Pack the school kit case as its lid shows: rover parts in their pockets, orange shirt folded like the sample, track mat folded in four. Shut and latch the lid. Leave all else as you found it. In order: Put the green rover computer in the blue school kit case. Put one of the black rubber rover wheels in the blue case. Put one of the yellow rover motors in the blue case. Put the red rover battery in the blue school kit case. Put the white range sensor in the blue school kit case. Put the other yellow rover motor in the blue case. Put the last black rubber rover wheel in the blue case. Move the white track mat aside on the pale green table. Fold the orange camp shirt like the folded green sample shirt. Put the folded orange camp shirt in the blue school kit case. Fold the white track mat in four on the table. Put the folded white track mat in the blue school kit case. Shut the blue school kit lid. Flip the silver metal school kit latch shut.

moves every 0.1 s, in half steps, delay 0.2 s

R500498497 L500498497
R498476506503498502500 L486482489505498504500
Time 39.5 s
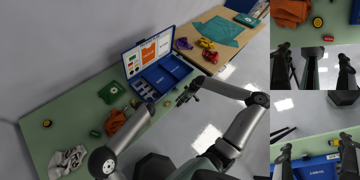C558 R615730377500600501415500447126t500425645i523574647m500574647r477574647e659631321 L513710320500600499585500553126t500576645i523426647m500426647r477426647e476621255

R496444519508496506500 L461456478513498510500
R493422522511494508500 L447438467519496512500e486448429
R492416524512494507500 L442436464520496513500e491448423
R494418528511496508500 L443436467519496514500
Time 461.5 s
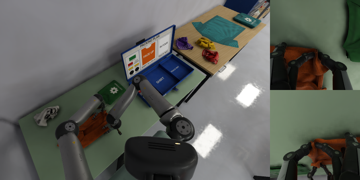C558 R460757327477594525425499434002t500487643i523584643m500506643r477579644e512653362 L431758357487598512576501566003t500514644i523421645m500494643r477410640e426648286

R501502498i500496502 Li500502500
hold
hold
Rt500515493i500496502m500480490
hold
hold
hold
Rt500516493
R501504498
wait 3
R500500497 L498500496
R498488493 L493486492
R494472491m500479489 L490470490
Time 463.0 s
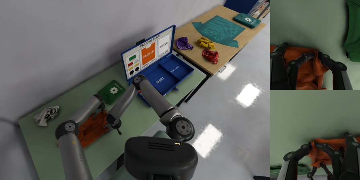C558 R460757327477594524425498434002t500487643i523582643m500506643r477577645e512653362 L431758357487598512576502565003t500514644i523423645m500494643r477410640e426647286

R491462488t500514494i500497501m500482491 L491460488t500486494m500517492r500501501
R490458487t500508497m500490496r500499500e486466492 L492458487t500492497i500500501m500510496
R483452482t500506498i500498501m500493498e476446482 L485450484t500494498m500507498
R477446477e468436473 L477446477
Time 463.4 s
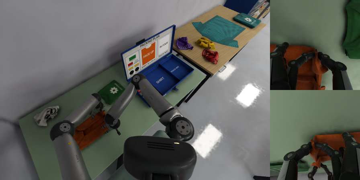C558 R458750325477594524425498434002t500487644i523578645m500506644r477577645e510647361 L429751355487598512575502566003t500514644i523423645m500493644r477412640e422642283

R472442474m500492497r500501500e469430469 L472442474
R471444473t500507497e475438471 L474442475t500493498m500508497
R472452471e474458468 L472452471
R469458469e470458460 L467458470500500500500
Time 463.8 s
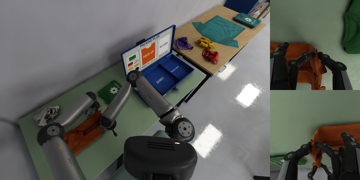C558 R452738320477594524425499434003t500487644i523577646m500507645r477577645e503633354 L423739350487598512575502566004t500515644i523423646m500493644r477412641e416632277

R466462469503500500500e470454457 L467462470501500498500t500492497m500509496
R466462469e473464459 L469462469
R467462467i500501499e478476466 L467460467
R469464469 L471464473
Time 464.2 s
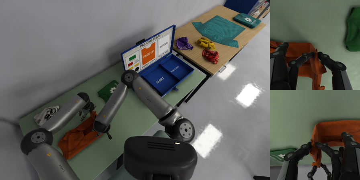C558 R444729314477594526425500434003t500487644i523577646m500507645r477577645e497623345 L415730344488598513575501566004t500514645i523423646m500493645r477412641e409626269

R484478481 L484478485
R496490495 L495492494500500500500
L503498500
hold
